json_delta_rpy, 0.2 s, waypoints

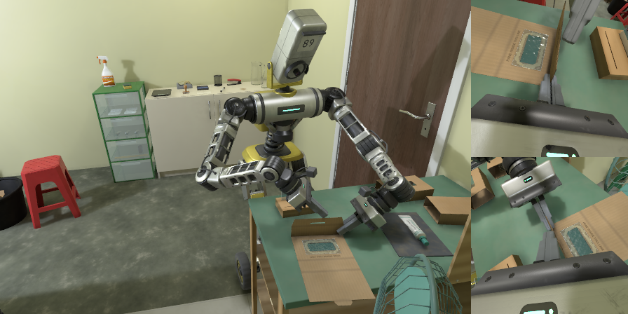R 530 -77 77, 35 65 -67, 88 -48 0, 0. L 556 -24 19, -17 -73 -67, -97 23 -1, 1. Base. Camera 1185 -507 638, -87 22 -44, 26 96 -4

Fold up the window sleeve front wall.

{"right": {"position": {"x": 9.9, "y": -2.3, "z": -5.0}, "rotation": {"roll": 0.0, "pitch": 0.0, "yaw": 0.1}}, "left": {"position": {"x": -0.3, "y": 0.2, "z": -3.0}, "rotation": {"roll": 0.2, "pitch": 0.4, "yaw": 0.0}, "grip": 0.00}}
